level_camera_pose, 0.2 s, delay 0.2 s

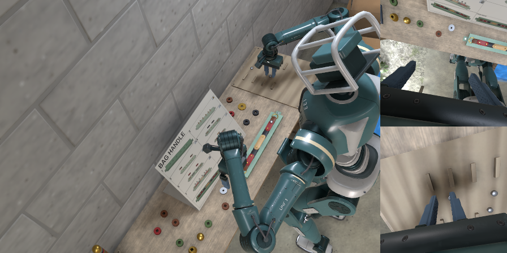R 124 1438 1262, -1 100 -1, -84 0 54, 25. L -69 1200 620, 0 100 0, 54 0 84, 110. Base. Camera 1493, -16 81 56, 98 19 0
R531859565499600499416500554025 L483800405500600500554500584110 B500500500

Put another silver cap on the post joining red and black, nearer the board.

R532863573499600499416499554025
